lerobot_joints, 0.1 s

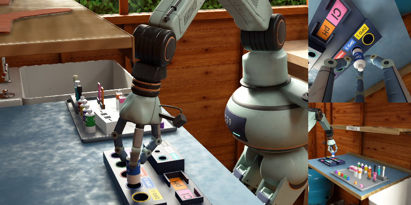R joints -40 46 68 -15 52 33, 519 403 101, 20 1 -98, 95 25 19, 25, tips 0 -21 146, 18 10 146, -17 10 146. Torso joints 286. Base. Camera 718 1226 512, -27 -91 -32, -96 29 -1
{"j1.pos": -39.9, "j2.pos": 46.0, "j3.pos": 68.3, "j4.pos": -14.7, "j5.pos": 52.0, "j6.pos": 32.9, "grip.pos": 18, "thumb_x.pos": 0.0, "thumb_y.pos": -21.3, "thumb_z.pos": 146.0, "index_x.pos": 17.8, "index_y.pos": 10.1, "index_z.pos": 146.1, "middle_x.pos": -17.0, "middle_y.pos": 10.1, "middle_z.pos": 145.9, "t1.pos": 286.5, "forward.pos": 0.0, "left.pos": 0.0, "turn_left.pos": 0.0}

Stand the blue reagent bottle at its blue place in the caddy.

{"j1.pos": -39.8, "j2.pos": 46.4, "j3.pos": 68.8, "j4.pos": -14.8, "j5.pos": 51.2, "j6.pos": 33.1, "grip.pos": 7, "thumb_x.pos": 0.0, "thumb_y.pos": -11.2, "thumb_z.pos": 141.6, "index_x.pos": 4.9, "index_y.pos": 2.6, "index_z.pos": 139.8, "middle_x.pos": -4.9, "middle_y.pos": 3.3, "middle_z.pos": 140.0, "t1.pos": 286.5, "forward.pos": -0.2, "left.pos": -0.1, "turn_left.pos": 0.0}
